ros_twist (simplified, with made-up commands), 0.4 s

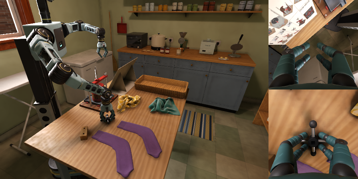R 422 -309 19, 0 1 -100, 99 14 0, 28, tips 19 -22 131, 19 22 131, -19 22 131, -19 -22 131. L 388 284 330, 0 0 -100, -96 -29 0, 17, tips 19 17 131, 19 -17 131, -19 -17 131, -19 17 131. Base. Camera 499 -1208 725, 12 88 -47, 99 -14 0

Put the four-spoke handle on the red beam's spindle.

right_twist: {linear: {x: -0.001, y: 0.001, z: 0.000}, angular: {x: 0.00, y: 0.00, z: 0.00}}
right_gripper: {position: 0.019}
right_thumb: {thumb_x: 0.000, thumb_y: 0.014, thumb_z: 0.000}
right_index: {index_x: 0.000, index_y: -0.010, index_z: 0.000}
right_middle: {middle_x: 0.000, middle_y: -0.010, middle_z: 0.000}
right_ring: {ring_x: 0.000, ring_y: 0.013, ring_z: 0.000}
left_twist: {linear: {x: 0.000, y: 0.000, z: 0.000}, angular: {x: 0.00, y: 0.00, z: 0.00}}
left_gripper: {position: 0.018}
left_thumb: {thumb_x: 0.000, thumb_y: 0.000, thumb_z: 0.000}
left_index: {index_x: 0.000, index_y: 0.000, index_z: 0.000}
left_middle: {middle_x: 0.000, middle_y: 0.000, middle_z: 0.000}
left_ring: {ring_x: 0.000, ring_y: 0.000, ring_z: 0.000}
cmd_vel: {linear: {x: 0.000, y: 0.000}, angular: {z: 0.000}}
